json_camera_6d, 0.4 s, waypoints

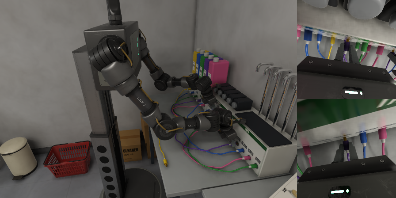R 457 240 978, 46 76 45, 13 45 -88, 16. L 421 66 1157, 46 76 46, 13 46 -88, 16. Base. Camera 745, -6 -88 -46
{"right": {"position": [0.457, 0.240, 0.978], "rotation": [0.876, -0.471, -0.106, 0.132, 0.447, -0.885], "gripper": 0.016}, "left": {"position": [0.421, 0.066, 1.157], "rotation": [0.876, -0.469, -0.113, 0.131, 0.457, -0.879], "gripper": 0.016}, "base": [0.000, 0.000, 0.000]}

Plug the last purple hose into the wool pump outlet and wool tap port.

{"right": {"position": [0.481, 0.238, 0.980], "rotation": [0.874, -0.474, -0.109, 0.137, 0.455, -0.880], "gripper": 0.000}, "left": {"position": [0.445, 0.063, 1.158], "rotation": [0.874, -0.474, -0.104, 0.139, 0.451, -0.882], "gripper": 0.000}, "base": [0.000, 0.000, 0.000]}
